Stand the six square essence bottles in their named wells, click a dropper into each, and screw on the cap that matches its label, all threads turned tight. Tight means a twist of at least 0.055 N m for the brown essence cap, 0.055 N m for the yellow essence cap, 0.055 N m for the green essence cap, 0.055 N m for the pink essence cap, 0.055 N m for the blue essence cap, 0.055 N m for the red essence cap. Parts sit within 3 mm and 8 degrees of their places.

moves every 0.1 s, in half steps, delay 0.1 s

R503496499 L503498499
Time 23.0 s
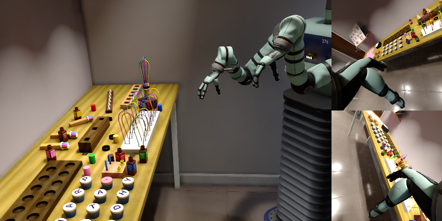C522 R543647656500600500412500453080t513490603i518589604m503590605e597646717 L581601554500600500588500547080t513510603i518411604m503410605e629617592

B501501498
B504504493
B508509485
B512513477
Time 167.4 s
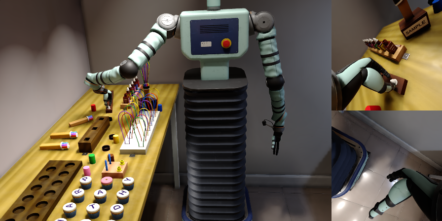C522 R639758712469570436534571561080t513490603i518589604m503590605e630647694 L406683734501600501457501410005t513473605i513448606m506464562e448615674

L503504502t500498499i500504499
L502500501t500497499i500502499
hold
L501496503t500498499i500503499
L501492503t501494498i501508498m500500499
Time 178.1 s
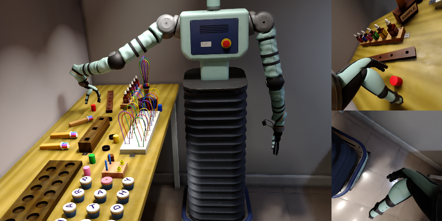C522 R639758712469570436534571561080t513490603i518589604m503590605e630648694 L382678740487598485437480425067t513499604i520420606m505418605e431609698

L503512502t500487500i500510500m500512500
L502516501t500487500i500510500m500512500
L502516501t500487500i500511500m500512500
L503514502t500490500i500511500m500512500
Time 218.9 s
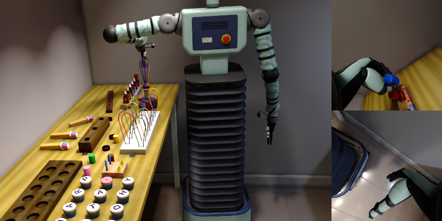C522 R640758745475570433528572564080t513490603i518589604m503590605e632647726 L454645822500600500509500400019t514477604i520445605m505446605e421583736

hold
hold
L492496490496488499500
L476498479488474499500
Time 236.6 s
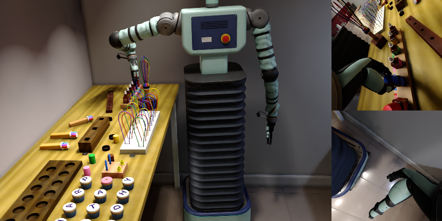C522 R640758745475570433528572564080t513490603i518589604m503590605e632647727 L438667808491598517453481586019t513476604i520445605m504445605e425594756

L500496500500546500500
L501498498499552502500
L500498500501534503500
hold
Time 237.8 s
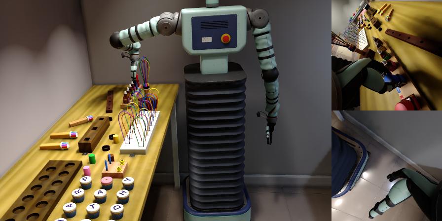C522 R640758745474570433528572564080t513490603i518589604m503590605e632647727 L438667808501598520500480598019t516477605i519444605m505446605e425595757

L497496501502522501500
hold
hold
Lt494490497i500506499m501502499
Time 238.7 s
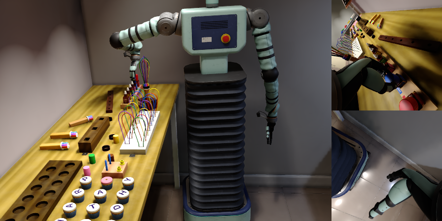C522 R640758745475570433528572564080t513490603i518589604m503590605e632647727 L438667808503598519516480597021t516478605i519442606m505446605e425595757

Lt499506500i500494500m500493500
Lt499511500i500490500m500488501
Lt498513500i500488500m500486501
Li500493500m500490500
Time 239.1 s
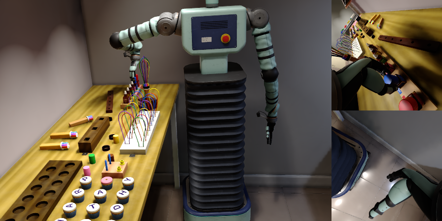C522 R640758745475570433528572564080t513490603i518589604m503590605e632647727 L438667808503598520516480597038t515486605i519434606m505436606e425595757

hold
hold
L501496498i501499500
L501492498
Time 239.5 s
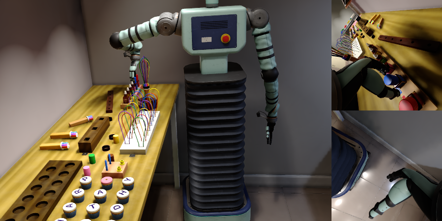C522 R640758745475570433528572564080t513490603i518589604m503590605e632647727 L438667808503598520516480597052t513493605i520429606m505429605e425595757

L501488498
L503480499
L503474499
L500470500
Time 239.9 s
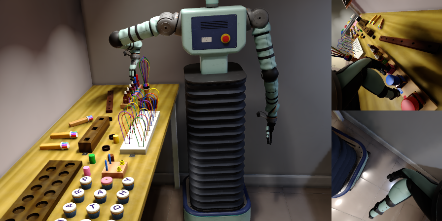C522 R640758745475570433528572564080t513490603i518589604m503590605e632647727 L438664808503598520516480597052t513493605i520428606m505429605e425593757

L500468500497500501500
L502470501489500502500
L503470502479500503500
L502470504473500504500
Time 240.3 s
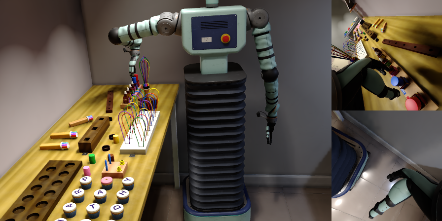C522 R640758745475570433528572564080t513490603i518589604m503590605e632647727 L438658808502599514516486598052t513493605i520428606m505429605e424589759

L502472504476500503500
L501482503486500503500
hold
L502496497
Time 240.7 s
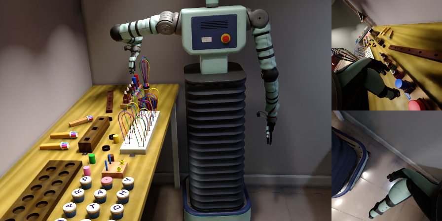C522 R640758746475570433528572564080t513490603i518589604m503590605e632647727 L437654809500600500516500599052t513493605i520428606m505429605e426586766

hold
hold
B493501505
B481502514
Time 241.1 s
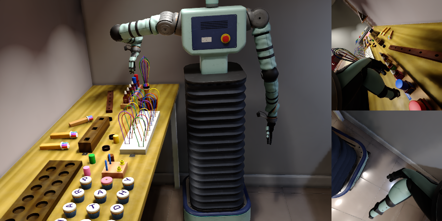C522 R640758745475570433528572564080t513490603i518589604m503590605e632647727 L437654808500600500516500599052t513493605i520428606m505429605e426586766

B469502523
B458502531
B449503538
B442504542
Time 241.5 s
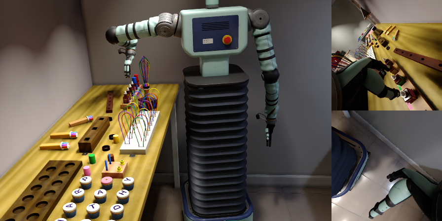C522 R637758737480570431523572566080t513490603i518589604m503590605e632647718 L431654783500600500508500600052t513493605i520428606m505429605e423586744

B439503544
B439503545
B442503544
B448503539
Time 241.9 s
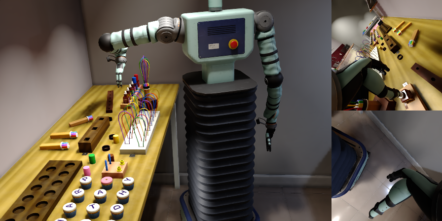C522 R635758719491570429513571569080t513490603i518589604m503590605e632647699 L423654733500600500493500600052t513493605i520428606m505429605e422586690

B455502533
B465502525
B478502517
B490501508
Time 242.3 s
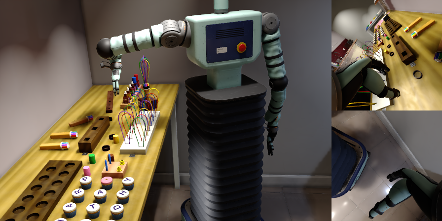C522 R635758709496570429507571570080t513490603i518589604m503590605e633647690 L423654705500600501485499599052t513493605i520428606m505429605e425586664

B493502506
B485507513
B473512523
B462516532
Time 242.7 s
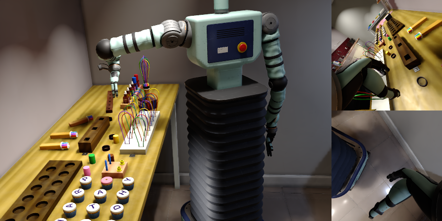C522 R633759708499569428505572569080t513490603i518589604m503590605e633647688 L422654700500600499481501598052t513493605i520428606m505429605e425586657

B453520540
B446522545
B443522548
B444522548
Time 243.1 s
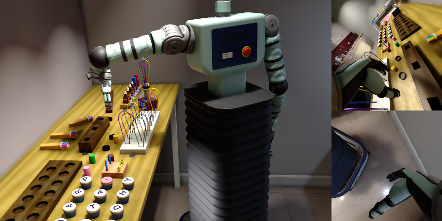C522 R626758690509570429495571570080t513490603i518589604m503590605e628647670 L418654649500600501467500595052t513493605i520428606m505429605e428586607

B447522546
B453520541
B460516534
B470512525
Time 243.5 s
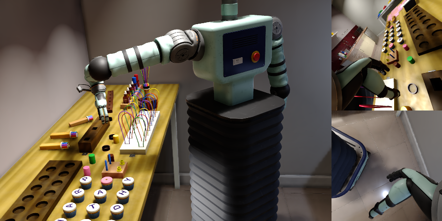C522 R622758677517570431487571569080t513490603i518589604m503590605e626647659 L420654612500600500457500590052t513493605i520428606m505429605e433586576

B481508516
hold
hold
hold
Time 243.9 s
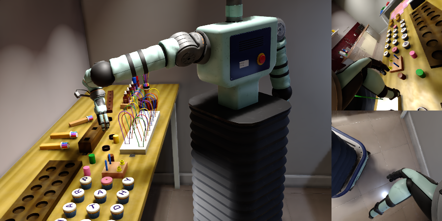C522 R621758672520570431484571568080t513490603i518589604m503590605e626647653 L422654600500600500453500588052t513493605i520428606m505429605e438586560

hold
hold
hold
hold
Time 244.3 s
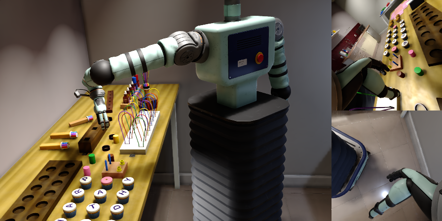C522 R621758673520570431484572568080t513490603i518589604m503590605e626647653 L422654601500600500453500588052t513493605i520428606m505429605e438586560

hold
hold
L497500491503484502500
L491504470507466504500
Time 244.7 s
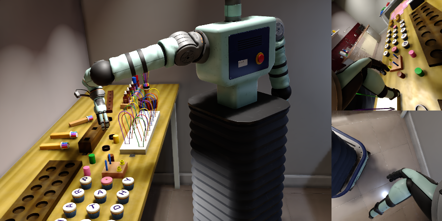C522 R621758672520570431484572568080t513490603i518589604m503590605e626647653 L421654599499600501449499586052t513493605i520428606m505429605e438586559

L485508450507452504500
L480512432506440506500
L475518419504436508500
L470524408504436508500
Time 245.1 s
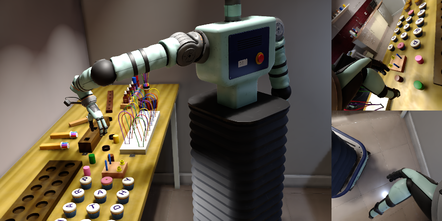C522 R621758672520570431484572568080t513490603i518589604m503590605e626647653 L416658585494600504418492556052t513493605i520428606m505429605e442582548

L470532408504434508500
L472538415503434509500
L479550434502436508500
L485560454499440509500
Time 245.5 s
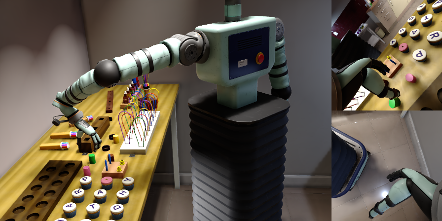C522 R621758672520570431484572568080t513490603i518589604m503590605e626647653 L410666568487599502402487515052t513493605i520428606m505429605e445582542

L492552476499454509500
L500538493499468509500
L502518501498484506500
L503502502
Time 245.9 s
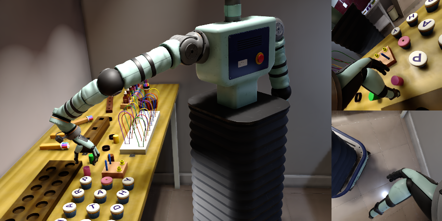C522 R621758672520570431484572568080t513490603i518589604m503590605e626647653 L409677563481598497403481484052t513493605i520428606m505429605e448589540

L503498502
L502496501500500500500
L502498501t499498500i500502500m500503500
L502510501t499493500i500507500m500508500
L503524499t500489500i500511500m500512500
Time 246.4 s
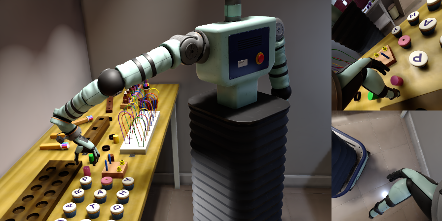C522 R621758672520570431484572568080t513490603i518589604m503590605e626647653 L409678563481598497403481483050t513492605i520429606m505430605e448590540

L504526501t500490500i500511500m501512500
L504522501t500490500i500512500
L503514499t500491500i500507500m500505500
L502506501t500495500i500505500m500503500
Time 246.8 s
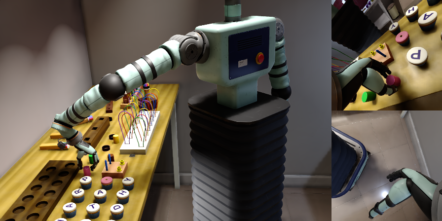C522 R621758672520570431484572568080t513490603i518589604m503590605e626647653 L409683563481598497403481483027t513482605i520441606m506443605e448594542

Lt500498499i499503499
Lt501493498i499505499m500503499
L502496501t501488496i499507498m500505498
L500492500t501487496
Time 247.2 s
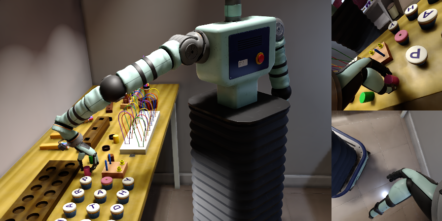C522 R621758672520570431484572568080t513490603i518589604m503590605e626647653 L409684563481598497403481483020t513478605i520446606m506445605e448595542

L500478500t501486497i499508498m499507498
L502464501500496500500t501487497
L503460502501482498500
L501458503501464496500t502488497
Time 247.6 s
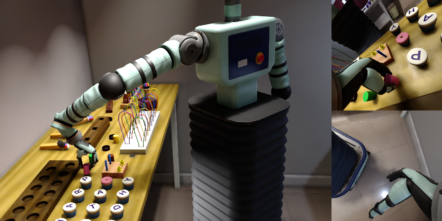C522 R621758672520570431484572568080t513490603i518589604m503590605e626647653 L409680563481598496404481482018t512477604i521446606m505446605e448592540

L499450502501444496500t501490498i499506498m500505498
L501444503502428497500t501492498m500504498
L502440504505424496500t501493499i499505499m501503499e520452463
L502440504505424496500t501494499i499504499e530468455
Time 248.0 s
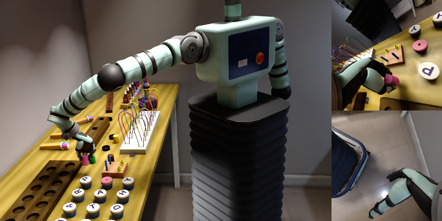C522 R621758672520570431484572568080t513490603i518589604m503590605e626647653 L409669563487599490422484439019t512478605i521446605m505446605e451580533

L504442505505422496500m500502499e538468450
Re499500502 L505442503505422496500t501495499i499503499e546472449
Re498500499 L505440503507424497500t501496499m500501499e554482444
L506440506506422499500e564494444
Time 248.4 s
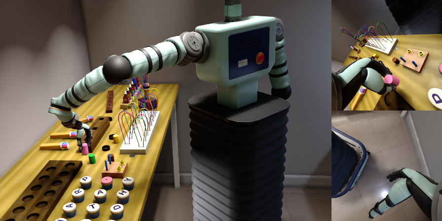C522 R621758672520570431484572568080t513490603i518589604m503590605e626647653 L410656564497599488469488406020t512478605i520446606m505446605e461573522

L507442507506422499500t501494498m500502499e568502444
L511442509506422502500t501490498i499505499m500504499e569504450
L514444514505422503500t501487497i499507498m500506498e567500456
L518452519503424502500t501486497i499508498e558506466
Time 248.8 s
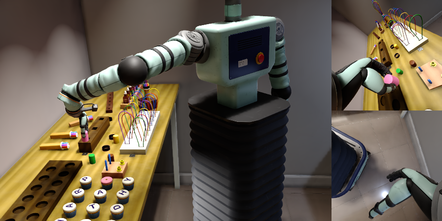C522 R621758672520570431484571568080t513490603i518589604m503590605e626647653 L412644566502600492528492404019t513478604i520446606m505446605e475573511

L526468529504424501500e548516474
L532488535505422503500t501488497e542538480
Re501498503 L526508529504424505500t501490497i499506498m499505498e539584492
L516526520504428505500t501492498i499505498m499504498e536622507
